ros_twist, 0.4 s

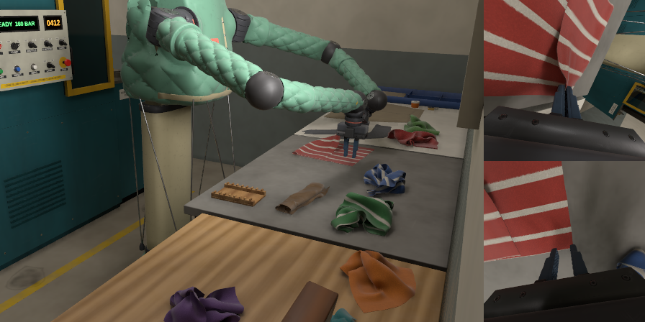R 727 82 844, 0 0 -100, 100 0 0, 23. L 610 305 864, -65 -14 -75, -73 -15 66, 2. Base. Camera 1228 -1631 1393, -48 82 -32, 86 51 2

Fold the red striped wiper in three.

right_twist: {linear: {x: 0.000, y: 0.000, z: 0.000}, angular: {x: 0.00, y: 0.00, z: 0.00}}
right_gripper: {position: 0.023}
left_twist: {linear: {x: -0.003, y: 0.001, z: -0.003}, angular: {x: -0.04, y: 0.17, z: 0.00}}
left_gripper: {position: 0.000}
cmd_vel: {linear: {x: 0.000, y: 0.000}, angular: {z: 0.000}}
